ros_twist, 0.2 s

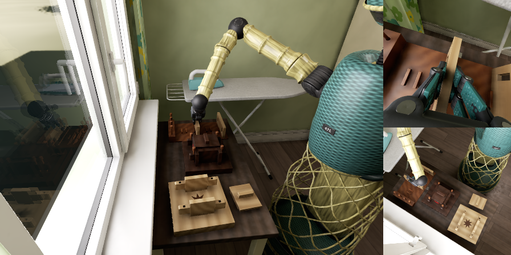R 577 -586 824, -14 -55 -83, -97 25 0, 16. Camera 1026 526 1557, -29 -78 -55, -94 35 1

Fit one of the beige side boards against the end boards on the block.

twist: {linear: {x: 0.001, y: 0.003, z: 0.185}, angular: {x: 0.01, y: 0.00, z: 0.10}}
gripper: {position: 0.000}
